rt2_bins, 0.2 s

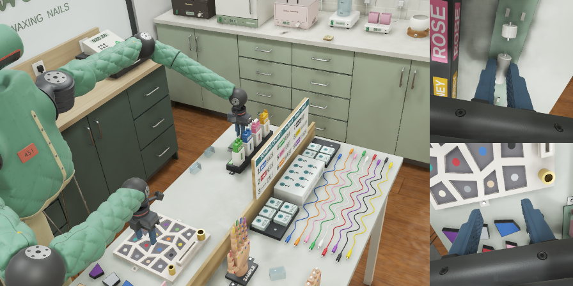R 514 -21 149, 0 0 -100, 98 -21 0, 50. L 599 813 30, 0 0 -100, -97 23 0, 15. Base. Camera 1163 -902 1246, -31 76 -57, 94 32 -9

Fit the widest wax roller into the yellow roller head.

0 128 128 128 128 128 128 138 130 129 153 128 128 128 233 128 128 128
